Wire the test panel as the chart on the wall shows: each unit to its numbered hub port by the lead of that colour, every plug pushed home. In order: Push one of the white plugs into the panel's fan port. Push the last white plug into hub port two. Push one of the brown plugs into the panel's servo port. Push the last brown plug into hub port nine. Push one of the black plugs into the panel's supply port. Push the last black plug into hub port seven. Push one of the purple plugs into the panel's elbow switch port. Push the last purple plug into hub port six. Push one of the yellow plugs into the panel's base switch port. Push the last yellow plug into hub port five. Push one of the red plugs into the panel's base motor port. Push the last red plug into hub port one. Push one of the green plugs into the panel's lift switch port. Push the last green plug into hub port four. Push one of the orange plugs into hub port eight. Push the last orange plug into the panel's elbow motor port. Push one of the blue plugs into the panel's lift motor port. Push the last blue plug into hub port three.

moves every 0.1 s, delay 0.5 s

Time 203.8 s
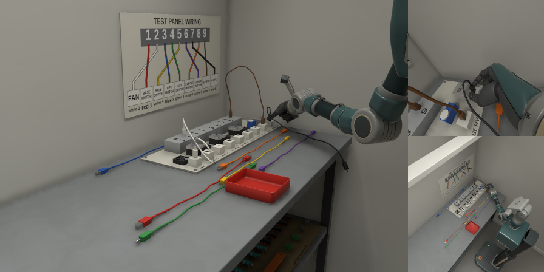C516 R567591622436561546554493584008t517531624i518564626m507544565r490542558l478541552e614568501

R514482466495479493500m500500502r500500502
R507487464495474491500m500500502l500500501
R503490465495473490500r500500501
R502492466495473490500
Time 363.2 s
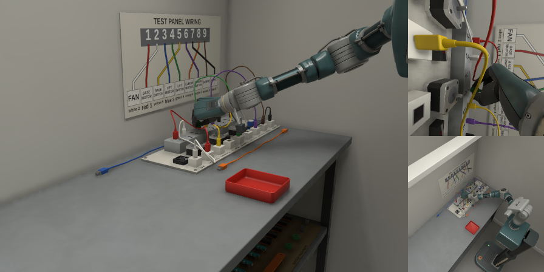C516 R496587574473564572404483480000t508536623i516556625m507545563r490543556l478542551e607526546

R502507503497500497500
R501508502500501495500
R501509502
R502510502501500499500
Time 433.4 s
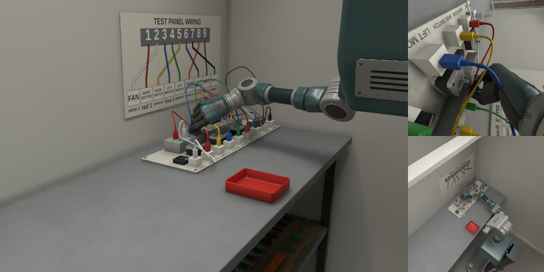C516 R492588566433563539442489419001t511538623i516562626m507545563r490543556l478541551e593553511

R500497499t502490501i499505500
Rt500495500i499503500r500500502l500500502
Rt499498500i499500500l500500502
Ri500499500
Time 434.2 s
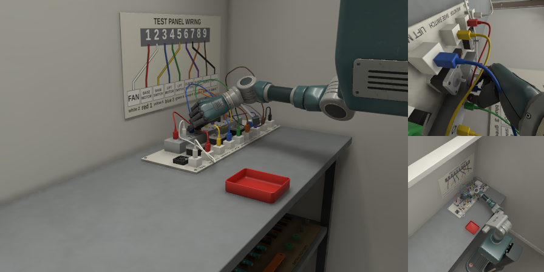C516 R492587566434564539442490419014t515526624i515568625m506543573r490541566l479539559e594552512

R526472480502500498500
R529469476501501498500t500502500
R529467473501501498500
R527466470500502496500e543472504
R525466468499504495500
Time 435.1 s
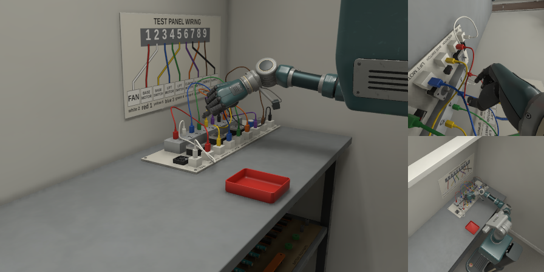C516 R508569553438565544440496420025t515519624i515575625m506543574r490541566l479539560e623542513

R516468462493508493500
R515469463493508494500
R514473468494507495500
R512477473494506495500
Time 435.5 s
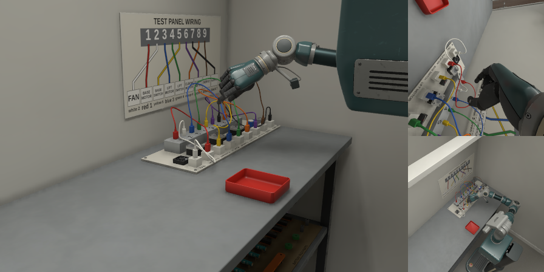C516 R518555538448572546433500425025t515519624i515575625m506543574r490541566l479539560e636524515

R509483480495505496500
R505489487
R502495493499501499500
hold
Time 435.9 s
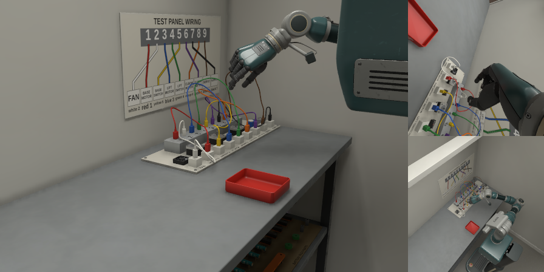C516 R526542522461581544426501433025t515519624i515575625m506543574r490541566l479539560e640520515

hold
hold
hold
hold
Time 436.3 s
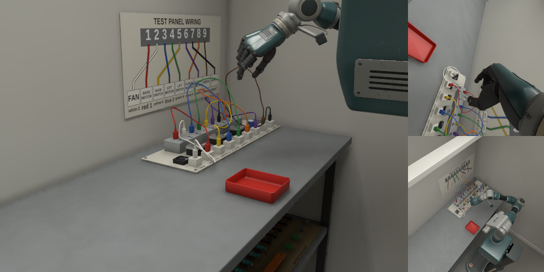C516 R530536515467585542422500438025t515519624i515575625m506543574r490541566l479539560e639518515

hold
hold
hold
hold
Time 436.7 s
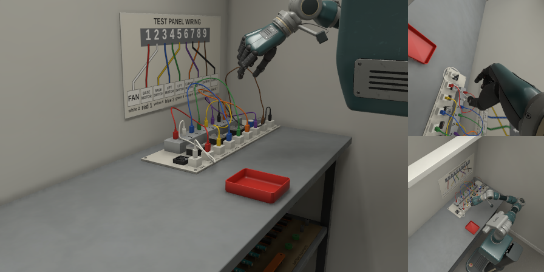C516 R530536515468585541422500438025t515519624i515575625m506543574r490541566l479539560e639518516

hold
hold
hold
hold
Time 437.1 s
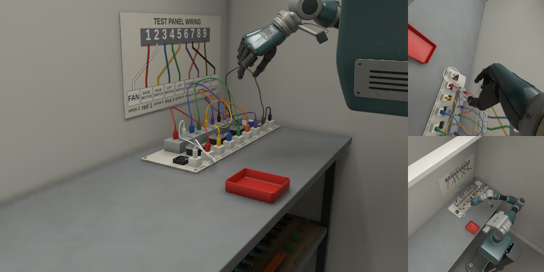C516 R530536515468585541422500438025t515519624i515575625m506543574r490541566l479539560e639518516

hold
hold
hold
hold
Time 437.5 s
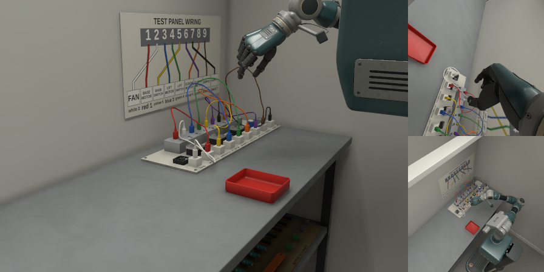C516 R530536515468585541422500438025t515519624i515575625m506543574r490541566l479539560e639518516

done
